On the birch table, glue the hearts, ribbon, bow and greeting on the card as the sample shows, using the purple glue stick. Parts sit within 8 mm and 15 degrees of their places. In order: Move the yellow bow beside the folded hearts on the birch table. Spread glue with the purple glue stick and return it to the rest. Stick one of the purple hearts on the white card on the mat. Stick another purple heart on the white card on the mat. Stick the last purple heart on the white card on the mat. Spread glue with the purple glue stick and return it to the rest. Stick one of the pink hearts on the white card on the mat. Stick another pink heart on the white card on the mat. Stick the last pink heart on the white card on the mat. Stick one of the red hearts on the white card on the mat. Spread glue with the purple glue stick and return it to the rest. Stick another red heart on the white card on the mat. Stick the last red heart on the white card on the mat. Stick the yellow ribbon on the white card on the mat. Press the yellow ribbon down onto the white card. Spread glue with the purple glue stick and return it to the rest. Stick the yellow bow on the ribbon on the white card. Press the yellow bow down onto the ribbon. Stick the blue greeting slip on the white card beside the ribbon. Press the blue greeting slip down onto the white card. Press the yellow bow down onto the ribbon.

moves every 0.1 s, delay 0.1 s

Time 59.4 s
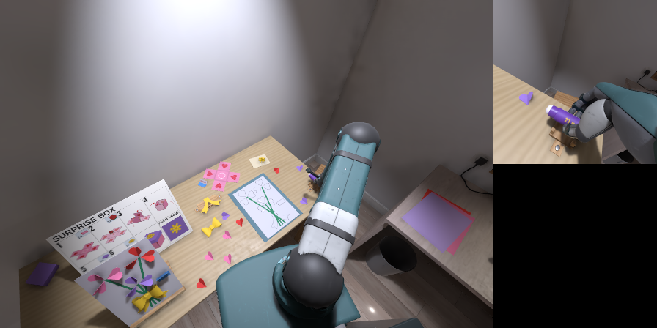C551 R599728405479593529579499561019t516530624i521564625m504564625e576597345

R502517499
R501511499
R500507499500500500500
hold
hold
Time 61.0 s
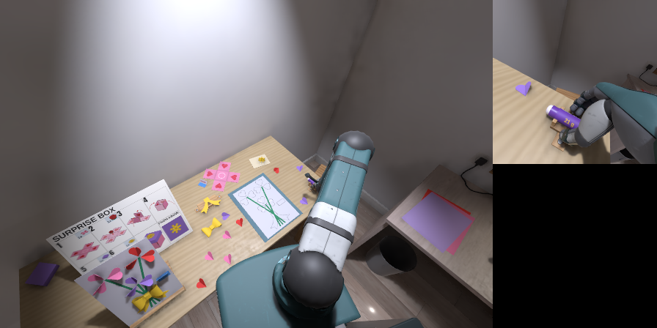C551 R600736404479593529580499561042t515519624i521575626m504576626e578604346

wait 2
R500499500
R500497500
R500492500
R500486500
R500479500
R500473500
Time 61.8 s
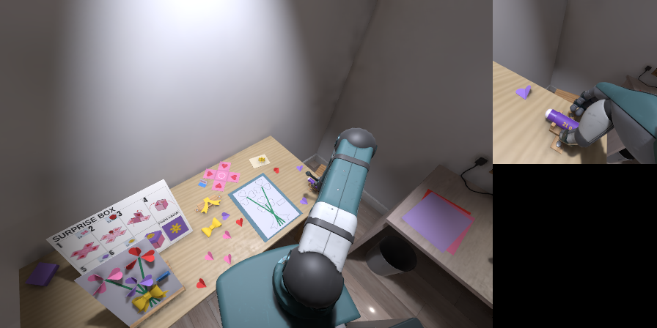C551 R600732404479593529580499560042t515519624i521575626m504576626e577601345

R499472500
R499477500
R500486500
R500495500
hold
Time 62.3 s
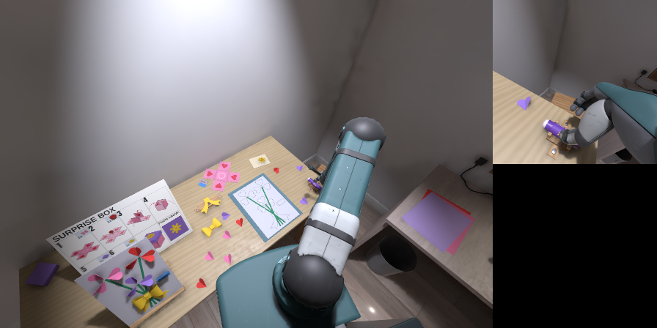C551 R600721404479593529580499560042t515519624i521575626m504576626e576591343

hold
Rt500499500i500501500m500499499
Rt500493501i499509501m500490495
Rt500482501i497520501m501477480
Rt500475500i495526499m502471461
Rt500476498i495520497m502479457
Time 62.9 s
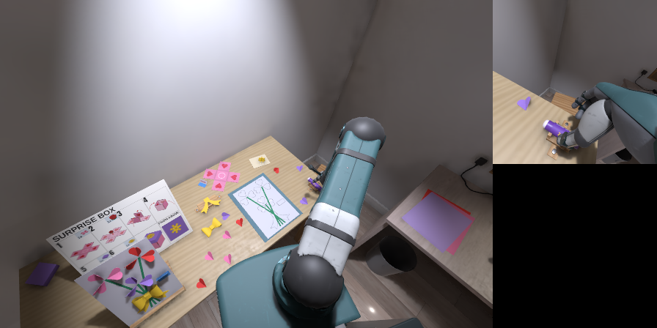C551 R600721404479593529580499561052t515507626i519590627m505558612e576590343

Ri497511497m501491474
Rm500499488
Rm500500495
hold
hold
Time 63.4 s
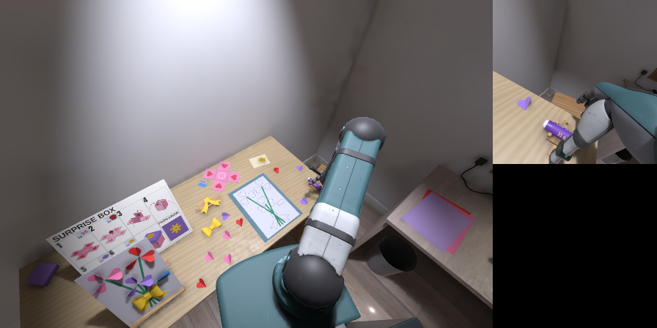C551 R600721404479593529580499561071t515488623i515604624m506544575e576590343

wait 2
R495500499499499500500t500508501i500495501
R487500496498498501500t500517501i500487501
R471501491495494501500i500488501
R455502486492491502500t500513500i500492499
R443503484489488503500t500514500i500492499
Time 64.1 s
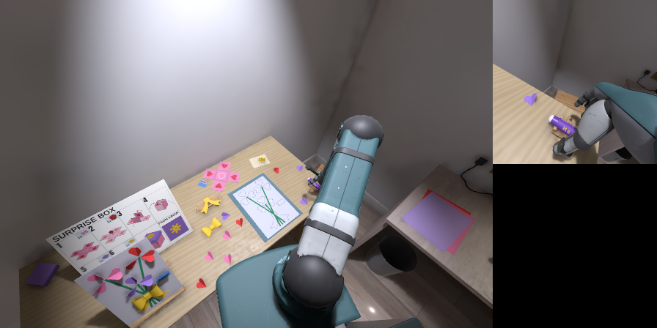C551 R593721402477594525577502564050t516502624i515592626m506543574e573589343

R435503482488486503500t500515500i500490499
R432503481488484502500t500513500i500488500
R431503481487483502500t500510500i500488500
R430504481487482502500t500508500i500488500
R430504481487481501500t500508500i500488500
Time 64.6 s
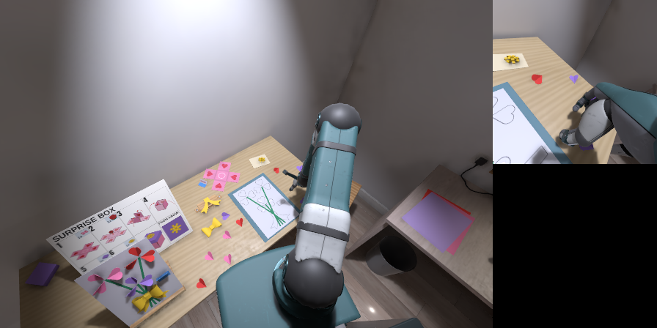C551 R562723391471596498558519579025t515520624i515577625m506543574e558582346

R429504481487480500500t500509500i500489500
R428503482487479500500i500492500
R428503481488479499500t500504499i500495499
R428504481488479499500t500502500i500496500
R427504480487478498500t500499500i500499500
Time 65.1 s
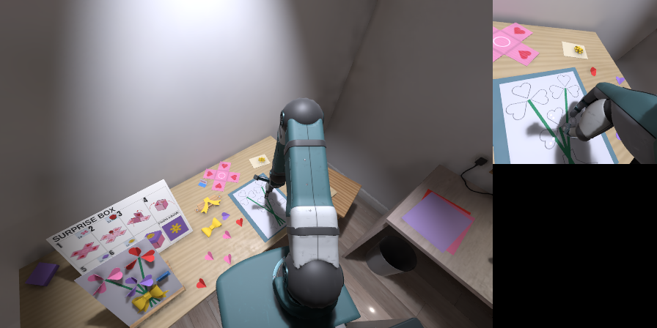C551 R527725380478592468528538588007t515531624i516562625m506543574e535581348

R427504480487477497500t500506498i501493498m500500498
R429504480488477497500t500503500i500499500m500500501
R434504481490479496500t500504499i500496499m500500499
R447503485492484497500t500508497i501492497m500500497
R464502490494489498500t500497501i500502501m500500501
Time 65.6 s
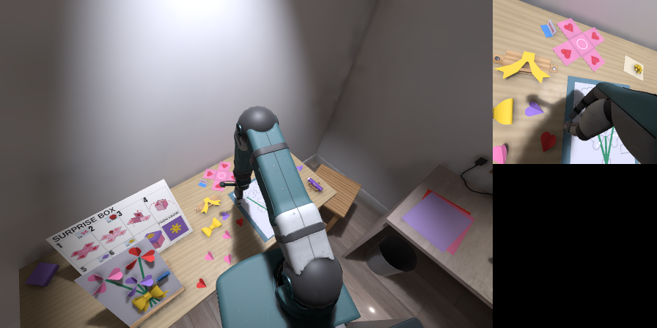C551 R492727368501583444496556583001t516535624i516558625m506543574e509585344

R482501495497494499500t500502500i500499500m500500501
R494500498t501507498i501494498m500500498
R499500500t500497501i500503501m500500501
Rt499495502i499506502
hold
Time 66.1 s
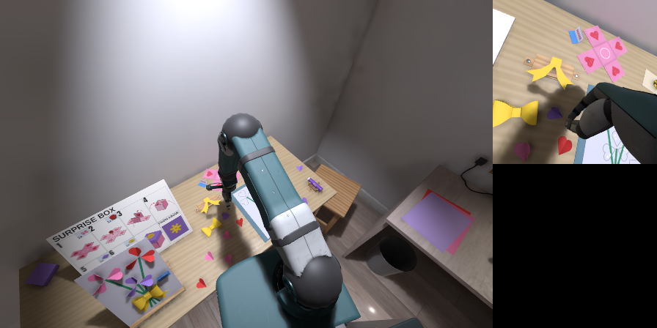C551 R483727365509580440488560579000t516540622i517553623m506543572e502587342

R499501500
R497503500500501500500
R492507501500502500500
R488510502500502500500
R487513502500502500500
